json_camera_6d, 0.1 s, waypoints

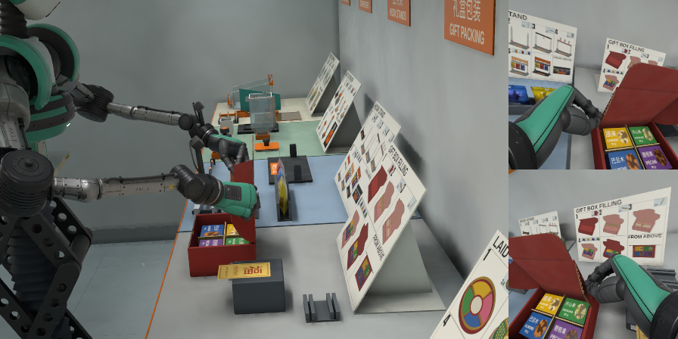R -25 86 1647, 6 41 91, 100 -5 -4, 0, tips 15 42 124, 24 50 125, 6 50 125, -10 43 56, -22 42 51. L -46 3 1946, 17 81 -57, -98 10 -15, 0, tips 14 -39 124, 24 -46 124, 6 -49 125, -10 -41 61, -21 -40 55. Base. Camera 697, -6 -96 -26
{"right": {"position": [-0.025, 0.086, 1.647], "rotation": [-0.031, -0.911, 0.412, 0.998, -0.054, -0.044], "gripper": 0.000, "thumb": [0.015, 0.042, 0.124], "index": [0.024, 0.050, 0.125], "middle": [0.006, 0.050, 0.125], "ring": [-0.010, 0.043, 0.056], "little": [-0.022, 0.042, 0.051]}, "left": {"position": [-0.046, 0.003, 1.946], "rotation": [0.060, -0.581, -0.812, -0.984, 0.102, -0.145], "gripper": 0.000, "thumb": [0.014, -0.039, 0.124], "index": [0.024, -0.046, 0.124], "middle": [0.006, -0.049, 0.125], "ring": [-0.010, -0.041, 0.061], "little": [-0.021, -0.040, 0.055]}, "base": [0.000, 0.000, 0.000]}

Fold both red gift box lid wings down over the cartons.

{"right": {"position": [0.000, 0.082, 1.649], "rotation": [-0.048, -0.909, 0.413, 0.998, -0.061, -0.018], "gripper": 0.000, "thumb": [0.016, 0.044, 0.123], "index": [0.023, 0.049, 0.125], "middle": [0.006, 0.049, 0.125], "ring": [-0.010, 0.042, 0.060], "little": [-0.022, 0.041, 0.052]}, "left": {"position": [-0.021, 0.001, 1.945], "rotation": [0.032, -0.579, -0.815, -0.991, 0.090, -0.103], "gripper": 0.000, "thumb": [0.015, -0.046, 0.122], "index": [0.024, -0.046, 0.124], "middle": [0.006, -0.046, 0.124], "ring": [-0.010, -0.042, 0.059], "little": [-0.021, -0.041, 0.054]}, "base": [0.000, 0.000, 0.000]}
